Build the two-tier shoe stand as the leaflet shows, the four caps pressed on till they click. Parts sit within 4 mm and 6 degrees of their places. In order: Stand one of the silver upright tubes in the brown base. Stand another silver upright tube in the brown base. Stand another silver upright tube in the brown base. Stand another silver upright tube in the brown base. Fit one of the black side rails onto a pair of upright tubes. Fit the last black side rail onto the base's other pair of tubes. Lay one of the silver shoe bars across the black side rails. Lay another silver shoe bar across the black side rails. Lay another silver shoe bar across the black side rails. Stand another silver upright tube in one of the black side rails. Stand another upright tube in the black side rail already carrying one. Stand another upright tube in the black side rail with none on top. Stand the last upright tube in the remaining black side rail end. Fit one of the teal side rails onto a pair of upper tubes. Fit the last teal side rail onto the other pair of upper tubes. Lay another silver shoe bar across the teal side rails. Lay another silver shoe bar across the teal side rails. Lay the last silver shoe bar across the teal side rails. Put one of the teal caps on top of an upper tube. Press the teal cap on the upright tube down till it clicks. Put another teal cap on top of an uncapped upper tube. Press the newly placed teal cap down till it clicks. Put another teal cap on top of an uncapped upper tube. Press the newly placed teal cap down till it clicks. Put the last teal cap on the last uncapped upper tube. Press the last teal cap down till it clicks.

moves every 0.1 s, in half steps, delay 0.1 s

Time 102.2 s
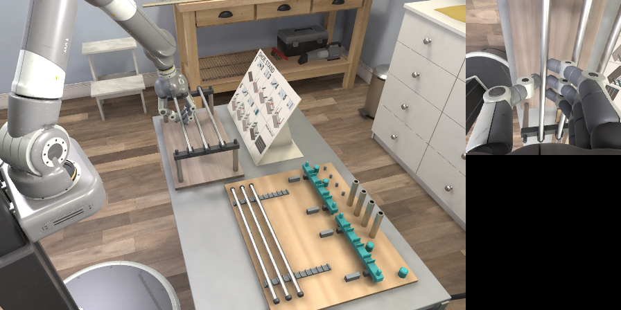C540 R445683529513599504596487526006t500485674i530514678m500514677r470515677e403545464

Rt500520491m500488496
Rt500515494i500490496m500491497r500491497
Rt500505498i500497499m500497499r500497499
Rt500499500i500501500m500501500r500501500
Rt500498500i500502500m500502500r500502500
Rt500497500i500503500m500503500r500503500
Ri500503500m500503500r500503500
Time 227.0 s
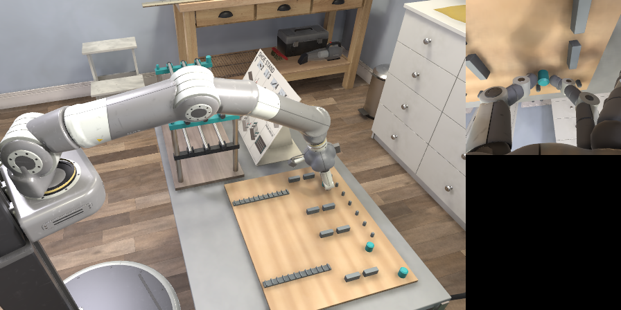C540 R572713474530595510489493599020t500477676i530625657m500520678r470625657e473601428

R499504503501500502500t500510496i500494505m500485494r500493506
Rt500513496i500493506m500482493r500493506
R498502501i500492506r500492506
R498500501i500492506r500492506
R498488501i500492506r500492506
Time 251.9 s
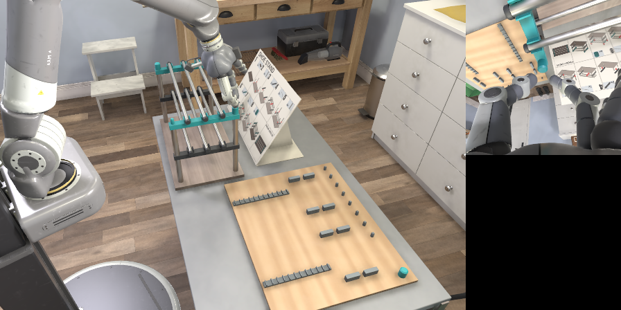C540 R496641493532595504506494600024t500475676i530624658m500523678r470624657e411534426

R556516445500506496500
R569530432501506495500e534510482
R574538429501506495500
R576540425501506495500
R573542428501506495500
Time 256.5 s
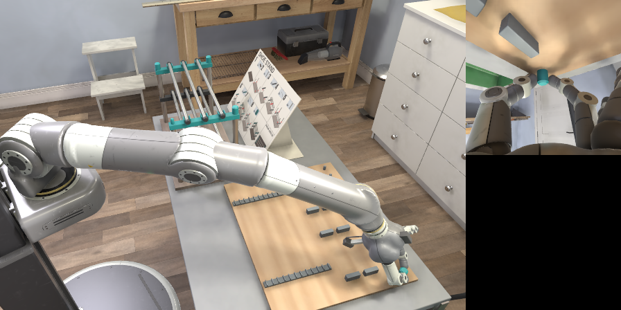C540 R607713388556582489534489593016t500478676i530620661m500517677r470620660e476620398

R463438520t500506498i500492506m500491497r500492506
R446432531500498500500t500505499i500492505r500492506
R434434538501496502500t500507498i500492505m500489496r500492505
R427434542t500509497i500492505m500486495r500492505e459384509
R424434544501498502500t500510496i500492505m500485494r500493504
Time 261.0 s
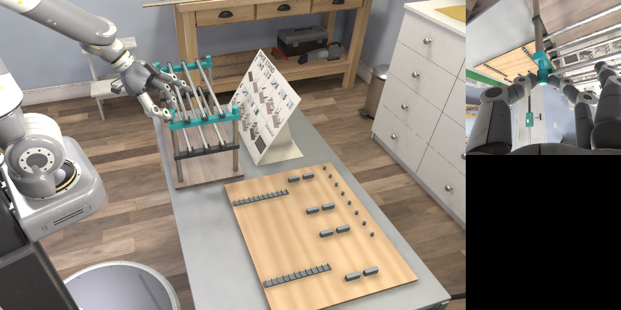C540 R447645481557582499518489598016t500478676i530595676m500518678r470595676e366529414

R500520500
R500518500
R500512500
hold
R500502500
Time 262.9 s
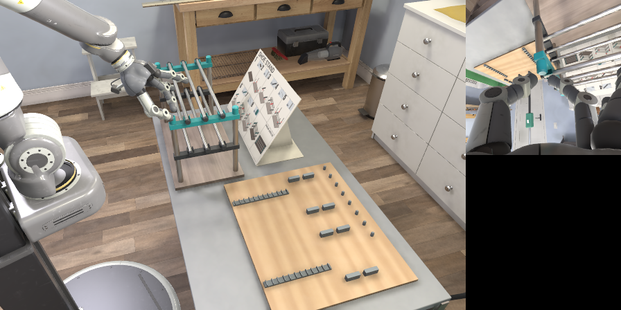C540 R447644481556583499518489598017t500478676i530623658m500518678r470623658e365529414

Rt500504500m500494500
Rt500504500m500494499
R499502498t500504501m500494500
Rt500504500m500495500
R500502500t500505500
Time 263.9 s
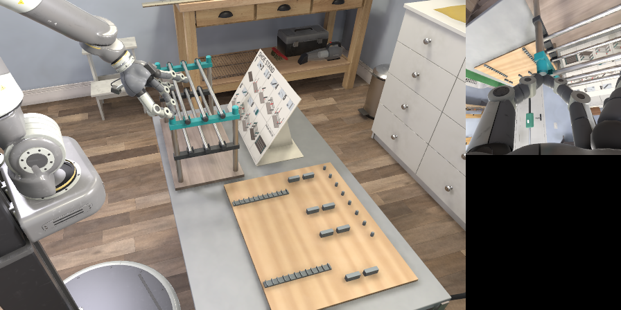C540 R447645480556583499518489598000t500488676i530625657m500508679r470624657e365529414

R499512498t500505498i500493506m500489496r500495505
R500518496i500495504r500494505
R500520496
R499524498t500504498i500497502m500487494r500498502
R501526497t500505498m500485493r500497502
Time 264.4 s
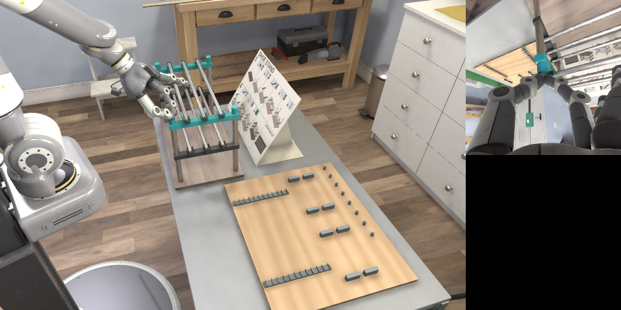C540 R446646480557582499518489598000t500490675i530617663m500510679r470617664e366529414

R500528496i500497502m500483493
Rt500505499m500482493r500499501
R501526495t500506498i500497502m500481492r500498501
Ri500497502m500479491
Rt500507498i500497502m500478491r500499501
R502524496t500508498i500497502m500477490r500497502
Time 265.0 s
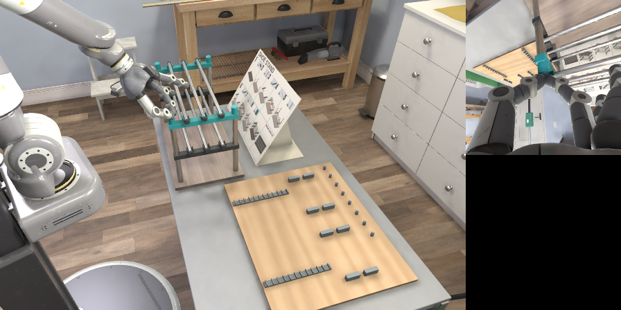C540 R446647480558582499517489598000t500491673i530613666m500510679r470613666e366529415

R502518496
R503510498t500508497m500476489r500499500
R502498499t500502499i500503498m500485493r500505497
R503488501t500499500i500510493m500494496r500510492
R501476502t500487502i500512491m500511499r500511491
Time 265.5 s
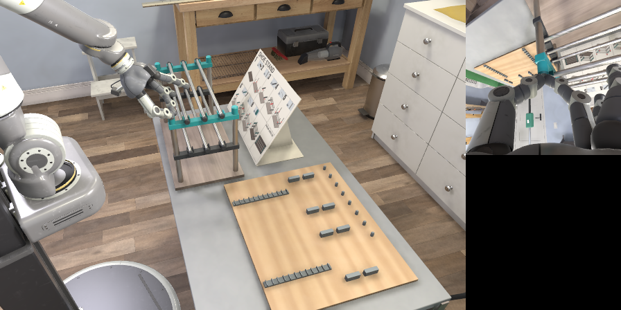C540 R446646480557582499518489598000t500490674i530610668m500510679r470613666e366529414

R501466502t500481501i500511491m500522500r500505495
R508454505t500475501m500529500r500509492
R516442511t500494501m500504501
R524432520t500496500m500501500
R533428527t500492500m500505500
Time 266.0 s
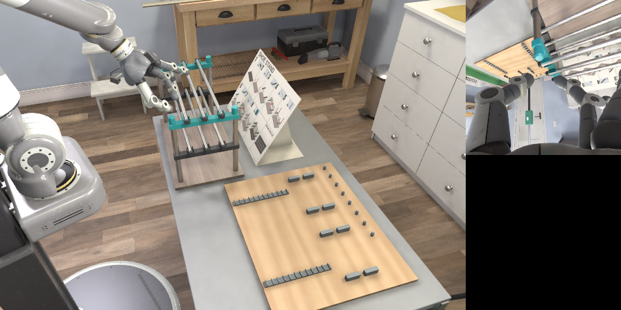C540 R448635482556583499518489598038t500470676i530624657m500531678r470621660e362530410

R533436527t500482500m500517500r500503497
R528448523t500475500m500524500
R518470515t500473500m500527500
R511488510t500471499m500528499
R505498504499500498500t500470499m500528499
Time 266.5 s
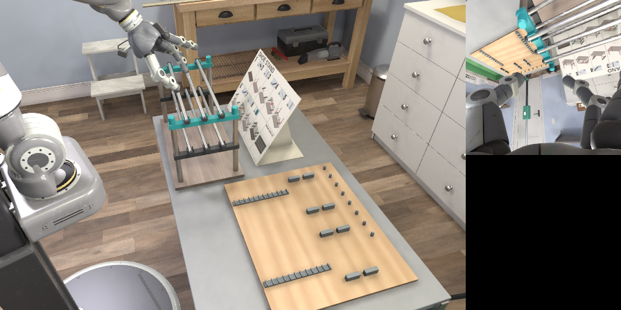C540 R455620488556583499518490598077t500449677i530624657m500550679r470623659e365530412

Rt500471499m500528499
Rt500474499m500519500
Rt500484500m500514500
Rt500491500
Rt500497500m500503500
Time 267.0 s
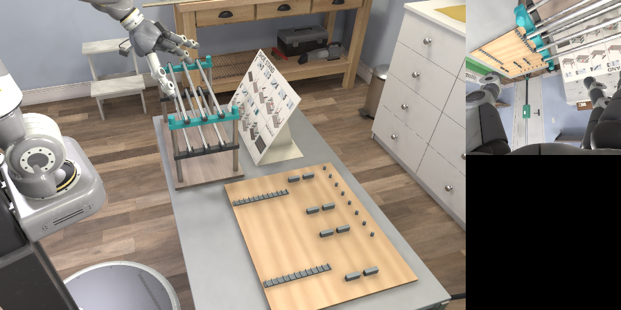C540 R456620489557582498518490598152t500410676i530624657m500587678r470622659e365529412

hold
hold
hold
hold
hold
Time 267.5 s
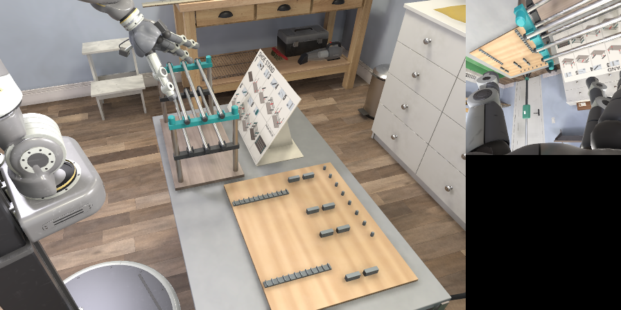C540 R456620489557582498518490598152t500407676i530624657m500590678r470622659e365529412

hold
hold
hold
hold
hold
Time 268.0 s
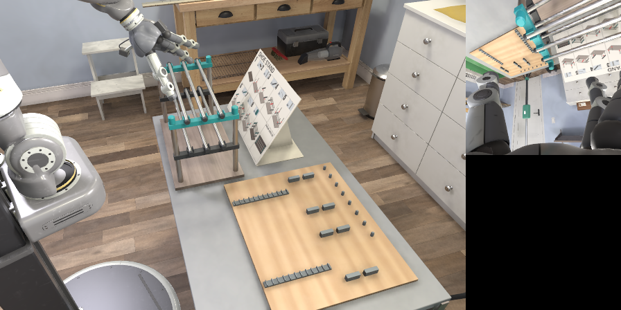C540 R456620489557582498518490598152t500407676i530624657m500590678r470622659e365529412

done
